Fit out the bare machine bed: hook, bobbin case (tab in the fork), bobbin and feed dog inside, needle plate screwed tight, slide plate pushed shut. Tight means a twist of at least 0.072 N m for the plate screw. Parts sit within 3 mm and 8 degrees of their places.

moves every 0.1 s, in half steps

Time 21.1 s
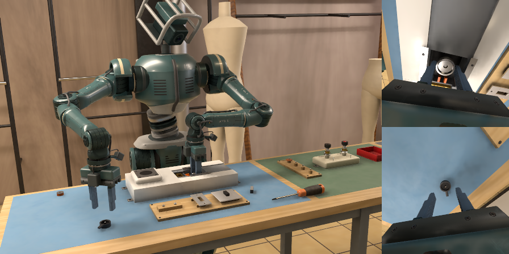C514 R429629520500600500594500467050e390559583 L503636602500600500533500406043e570582635

L500508500
hold
hold
L500500500500500500510
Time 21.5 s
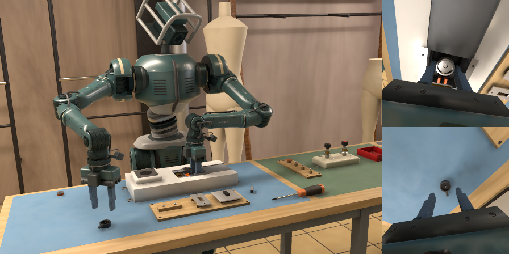C514 R429629520500600500594500467050e390559583 L503636602500600500533500406043e570583635

L500500500500500500504
hold
hold
R500502500500500500497 L500498500
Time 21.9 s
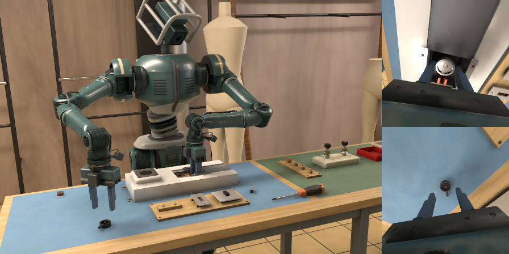C514 R429629520500600500594500467049e390559583 L503636602500600500533500406047e570583635

R500518500500502500500 L500488500
R500536500500504500496 L503476499
R500546500500504500500 L503462499
R501544498500504500500 L504454501
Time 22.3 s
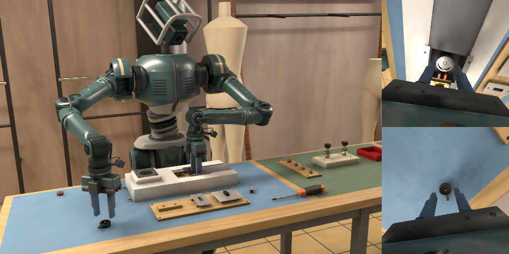C514 R429636520500600500593500464043e391562583 L503630602500600500533500406047e571581634

R500536500 L522452504
R500526500 L548456509
R500516500 L576466514
L594474516
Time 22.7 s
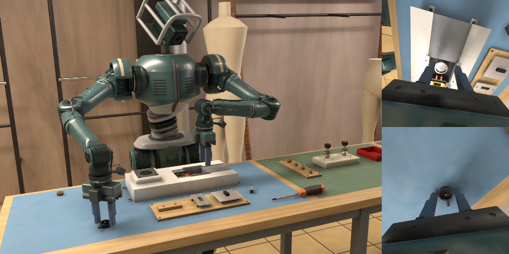C514 R429641520500600500593500464043e393564583 L512622603500600500533500406047e578576638

L603480517
L602480519
L602480519e566462574
L602480519
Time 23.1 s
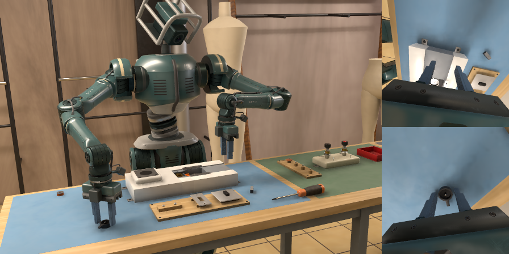C514 R429641520500600500593500464043e393565583 L536617608500600500533500406047e594570652

L603480517
L603480517
L600480518
L594482518
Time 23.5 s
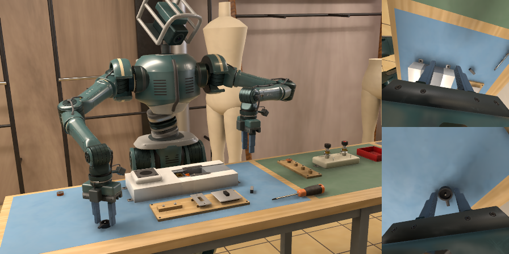C514 R429641520500600500593500464043e393565583 L558613612500600500533500406047e603563669

L572486512498500499500
L548490507
L526494504
L515498501
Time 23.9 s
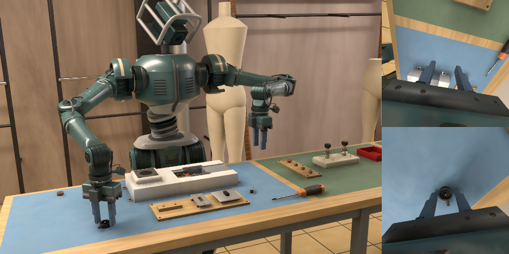C514 R429641520500600500593500464043e393565583 L567611613500600499533499406047e606559678

hold
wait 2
R500500500500500500481
hold
hold
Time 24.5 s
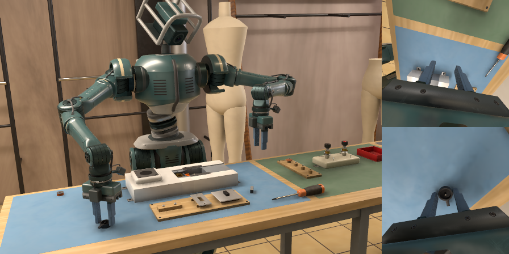C514 R429641520500600500593500464034e393565583 L567611613500600499533499406047e606559678

hold
hold
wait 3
R506480507500502500500
R515460516500504500500
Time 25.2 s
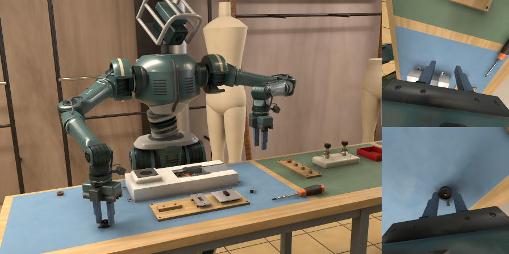C514 R430640521500600500593500463033e393564583 L567611613500600499533499406047e606559678

R538452542500512500500
R559458569500520500500
R575462586500526500500
R581466592503528499500
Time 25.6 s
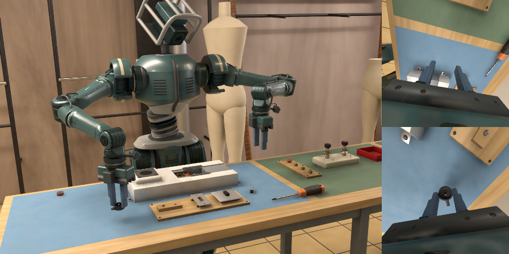C514 R441630533500600499588500452033e387560584 L567611613500600499533499406047e606559678

R584468596503528499500
R584466596503528499500
R584466596501528498500
R584466596501528498500
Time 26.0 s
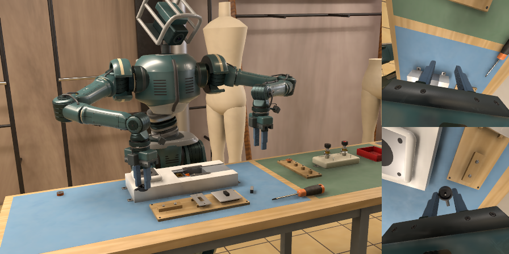C514 R458624553500600500576499435033e390560583 L567611613500600499533499406047e606559678

R584468596502528501500
R584470594502528501500
R584482594503528499500
R585496598501528498500
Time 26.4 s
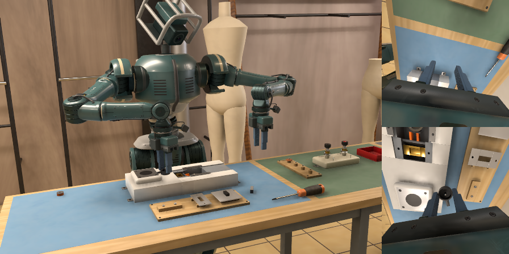C514 R476618572500600500562500421033e401562579 L567611613500600499533499406047e606559678

R585506598500530500500
R586510596502530501500
R583510593503528499500
R575512586501526498500
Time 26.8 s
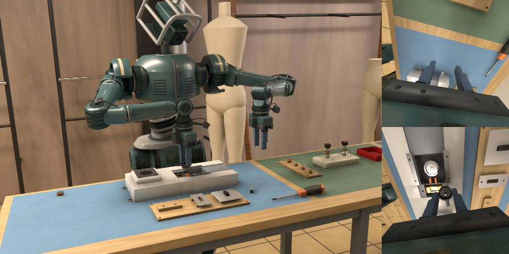C514 R494619592500600500544500410033e420567578 L567611613500600499533499406047e606559678

R555514563501520498500
R535516539501512498500
R516514519501506498500
R507510509
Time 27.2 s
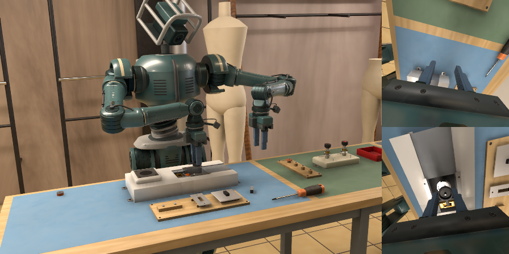C514 R503622602501600500535500406033e430571579 L567611613500600499533499406047e606559678

hold
hold
hold
hold
hold
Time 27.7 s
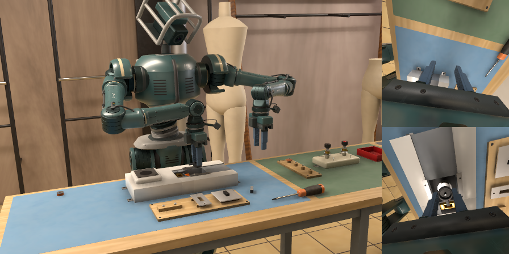C514 R503623603501600500535500406033e431571580 L567611613500600499533499406047e606559678

R491516501499502502500
R487532501
R489542502
R497538501
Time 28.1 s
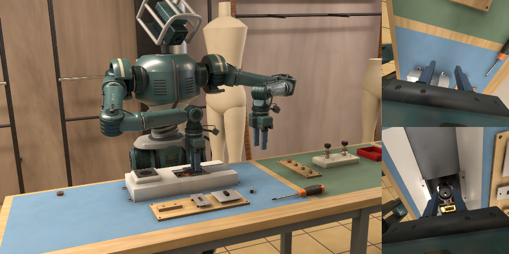C514 R501630603500600500534500406033e429574580 L567611613500600499533499406047e606559678

R500532500
R500524500
R500516500
R500512500
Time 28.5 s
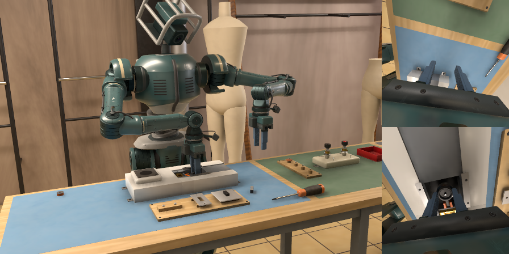C514 R501634603500600500534500406033e429576581 L567611613500600499533499406047e606559678

R500508500
hold
hold
R500504500500500500510
R500504500500500500507
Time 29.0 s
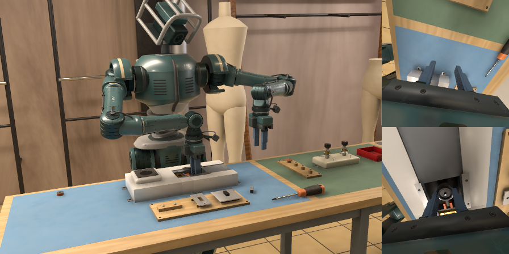C514 R501635603500600500534499406037e429576581 L567611613500600499533499406047e606559678

R500502500
hold
R500494500
R500486500
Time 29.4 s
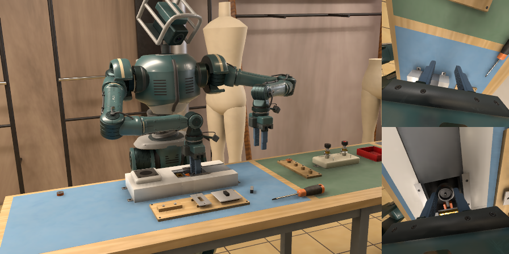C514 R501635603500600500534500406040e429576581 L567611613500600499533499406047e606559678

R500474500
R500468500
R486462497
R462458494
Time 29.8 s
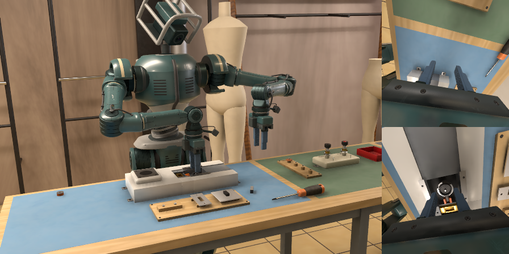C514 R500628603501600500534499406040e428573580 L567611613500600499533499406047e606559678

R430462489500502500503
R401472484
R383478482
R377482481
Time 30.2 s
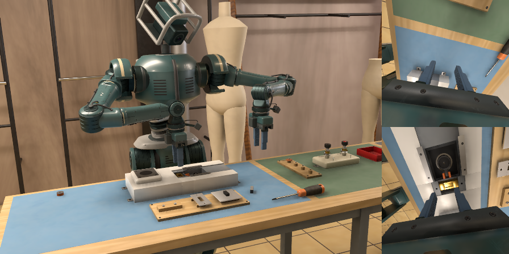C514 R485622600501600500533499406043e408569579 L567611613500600499533499406047e606559678

R377486481
R375492481
R375498481
R375502481
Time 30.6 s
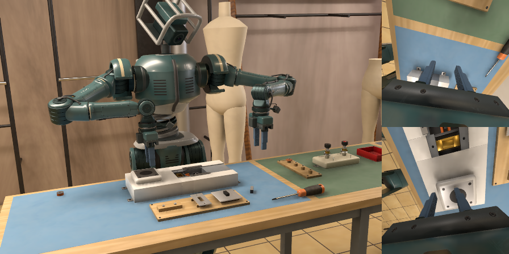C514 R455620596501600500533500406043e380562589 L567611613500600499533499406047e606559678

R375504481
R375506481
R377512481499502502500
R377518480
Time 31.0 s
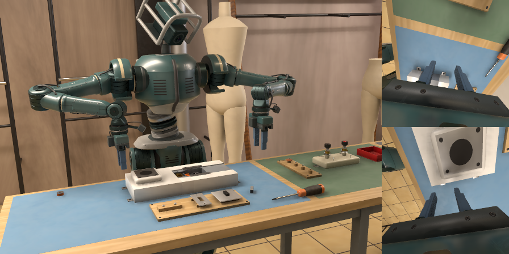C514 R429621592501600500533500406043e357552611 L567611613500600499533499406047e606559678

R375522479
R377524480
R377524480499500502500e469462582
R377524480
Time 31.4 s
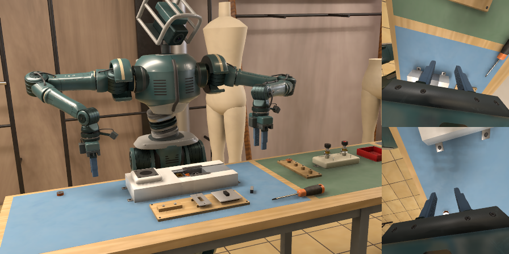C514 R406625589501600500533500405043e348542630 L567611613500600499533499406047e606559678

R379522480
R387522483
R407518486
R433514490
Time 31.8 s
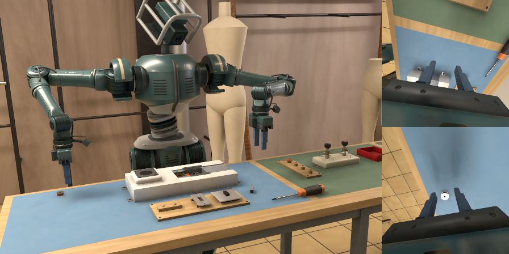C514 R380630585501600500532500405043e346537640 L567611613500600499533499406047e606559678

R460508493
R481504495
R493502497
hold
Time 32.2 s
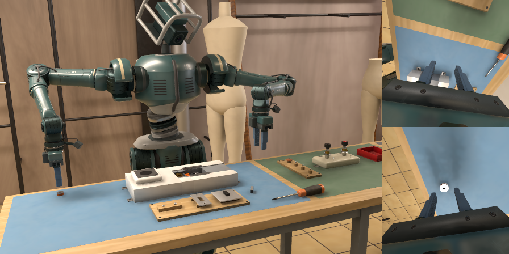C514 R374631584500600500533500405043e346536641 L567611613500600499533499406047e606559678

hold
hold
R499528504500500500492
R496552505
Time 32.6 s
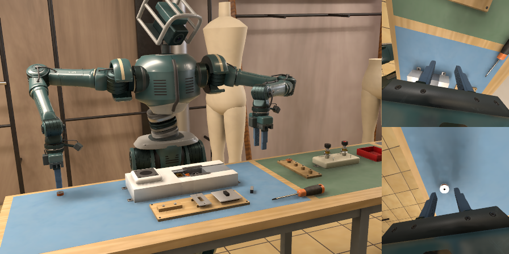C514 R374635585500600500533500405038e346537640 L567611613500600499533499406047e606559678

R497550503 L500500500
R499530502
R502512501
hold
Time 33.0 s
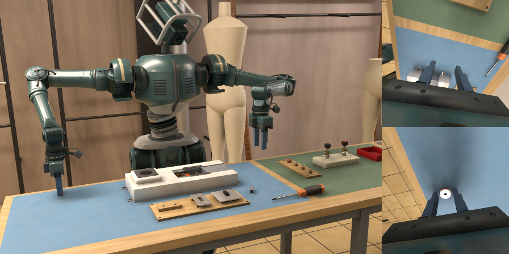C514 R374641585500600500533500405035e346538637 L567611613500600499533499406047e606559678

hold
R500500500500500500481
hold
hold
